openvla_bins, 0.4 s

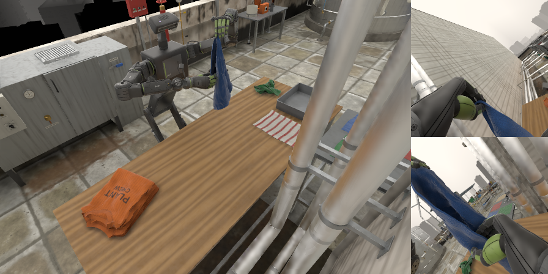R 38 -372 1362, 58 -48 65, 81 31 -49, 26, tips 15 27 124, 21 67 125, 4 68 125, -13 68 122, -27 70 109. L 66 -531 1194, -16 98 -12, 36 17 92, 0, tips 15 -41 125, 22 -53 126, 2 -46 125, -12 -46 121, -28 -49 109. Base. Camera 1113, -4 -73 -68

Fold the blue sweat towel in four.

131 125 128 128 128 128 54 128 133 127 128 126 128 128 126 128 128 124 128 128 124 128 128 128 128 128 128 128 1 128 128 128 128 128 128 128 128 128 128 128 128 128 128 128 128 128 128
